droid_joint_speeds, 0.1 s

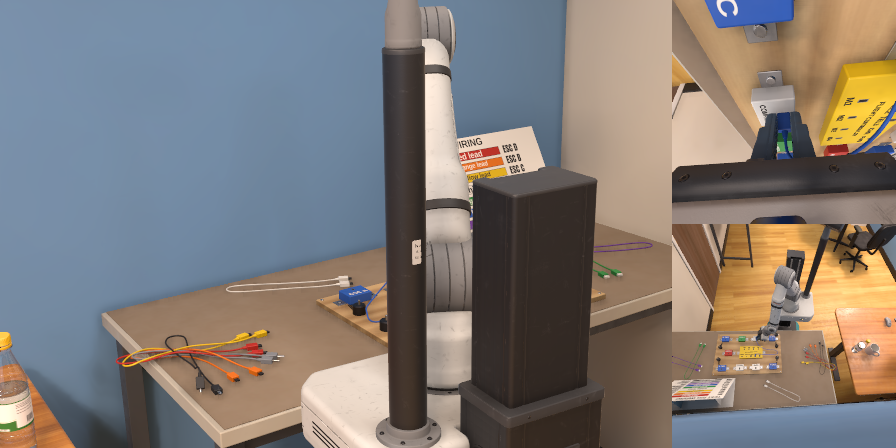R joints 25 29 140 -102 29 160, 374 -265 874, 4 -55 -84, 100 7 1, 14. Torso joints 514. Base. Camera -1044 737 1576, 85 -43 -29, -46 -89 -3

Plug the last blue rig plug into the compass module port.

[0.00, 0.00, 0.00, 0.00, 0.00, 0.00, 0.78, 0.000, 0.000, 0.000, 0.00]
